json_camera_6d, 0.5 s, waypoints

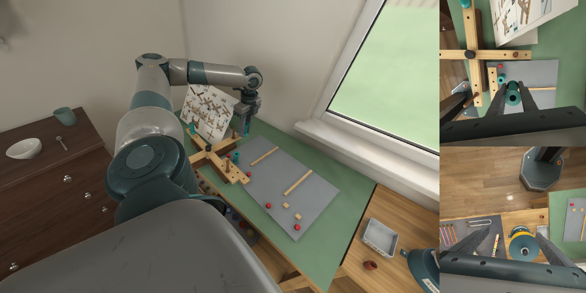R 628 273 147, 0 70 71, -47 -63 62, 128. L 118 -69 779, 1 71 71, 72 -49 49, 33. Base. Head 62 45. Camera 689, 0 -70 -71
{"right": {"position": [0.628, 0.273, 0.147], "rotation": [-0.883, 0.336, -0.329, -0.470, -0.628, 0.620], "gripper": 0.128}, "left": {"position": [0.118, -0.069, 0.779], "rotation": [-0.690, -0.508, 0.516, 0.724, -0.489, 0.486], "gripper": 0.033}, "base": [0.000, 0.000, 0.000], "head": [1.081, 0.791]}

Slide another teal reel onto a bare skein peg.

{"right": {"position": [0.628, 0.274, 0.147], "rotation": [-0.883, 0.336, -0.329, -0.470, -0.628, 0.620], "gripper": 0.128}, "left": {"position": [0.074, -0.125, 0.833], "rotation": [-0.640, -0.544, 0.542, 0.768, -0.459, 0.446], "gripper": 0.022}, "base": [0.000, 0.000, 0.000], "head": [1.081, 0.791]}
